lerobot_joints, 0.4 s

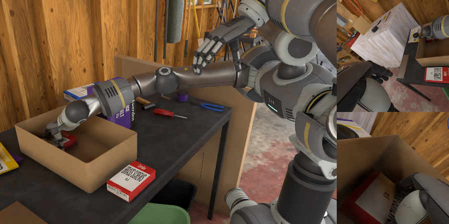R joints 116 13 -113 31 -118 57 -96, 923 -252 826, 14 -7 -99, 69 -71 14, 81, tips 13 -8 103, 17 90 104, 3 85 106, -11 85 102, -23 89 85. L joints 161 41 -72 125 103 -105 86, 489 88 1206, 0 0 -100, -100 0 0, 81, tips 13 10 103, 18 -89 104, 3 -90 105, -11 -90 102, -24 -88 86. Torso joints 133. Camera 726 610 1366, -22 -87 -44, -97 22 6
{"right_j1.pos": 116.1, "right_j2.pos": 12.5, "right_j3.pos": -113.0, "right_j4.pos": 31.2, "right_j5.pos": -118.4, "right_j6.pos": 56.9, "right_j7.pos": -95.7, "right_grip.pos": 100, "right_thumb_x.pos": 13.1, "right_thumb_y.pos": -8.1, "right_thumb_z.pos": 103.5, "right_index_x.pos": 17.2, "right_index_y.pos": 90.2, "right_index_z.pos": 103.8, "right_middle_x.pos": 3.5, "right_middle_y.pos": 84.7, "right_middle_z.pos": 105.9, "right_ring_x.pos": -10.6, "right_ring_y.pos": 85.2, "right_ring_z.pos": 102.4, "right_little_x.pos": -23.3, "right_little_y.pos": 88.6, "right_little_z.pos": 85.0, "left_j1.pos": 160.5, "left_j2.pos": 41.0, "left_j3.pos": -71.9, "left_j4.pos": 124.7, "left_j5.pos": 103.2, "left_j6.pos": -105.0, "left_j7.pos": 85.8, "left_grip.pos": 100, "left_thumb_x.pos": 12.6, "left_thumb_y.pos": 10.3, "left_thumb_z.pos": 103.3, "left_index_x.pos": 17.7, "left_index_y.pos": -89.0, "left_index_z.pos": 104.3, "left_middle_x.pos": 3.3, "left_middle_y.pos": -89.5, "left_middle_z.pos": 105.3, "left_ring_x.pos": -10.5, "left_ring_y.pos": -90.1, "left_ring_z.pos": 102.1, "left_little_x.pos": -23.6, "left_little_y.pos": -87.9, "left_little_z.pos": 85.7, "t1.pos": 133.0}

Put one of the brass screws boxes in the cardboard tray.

{"right_j1.pos": 115.9, "right_j2.pos": 12.3, "right_j3.pos": -112.9, "right_j4.pos": 30.6, "right_j5.pos": -118.2, "right_j6.pos": 56.8, "right_j7.pos": -96.1, "right_grip.pos": 91, "right_thumb_x.pos": 12.0, "right_thumb_y.pos": -10.2, "right_thumb_z.pos": 103.0, "right_index_x.pos": 17.5, "right_index_y.pos": 90.4, "right_index_z.pos": 102.8, "right_middle_x.pos": 3.3, "right_middle_y.pos": 86.6, "right_middle_z.pos": 106.7, "right_ring_x.pos": -9.5, "right_ring_y.pos": 87.0, "right_ring_z.pos": 102.2, "right_little_x.pos": -23.3, "right_little_y.pos": 90.6, "right_little_z.pos": 84.0, "left_j1.pos": 160.5, "left_j2.pos": 41.0, "left_j3.pos": -71.9, "left_j4.pos": 124.6, "left_j5.pos": 103.1, "left_j6.pos": -105.0, "left_j7.pos": 85.7, "left_grip.pos": 100, "left_thumb_x.pos": 12.6, "left_thumb_y.pos": 10.3, "left_thumb_z.pos": 103.3, "left_index_x.pos": 17.7, "left_index_y.pos": -89.0, "left_index_z.pos": 104.3, "left_middle_x.pos": 3.4, "left_middle_y.pos": -89.5, "left_middle_z.pos": 105.3, "left_ring_x.pos": -10.5, "left_ring_y.pos": -90.1, "left_ring_z.pos": 102.1, "left_little_x.pos": -23.6, "left_little_y.pos": -87.9, "left_little_z.pos": 85.7, "t1.pos": 132.6}
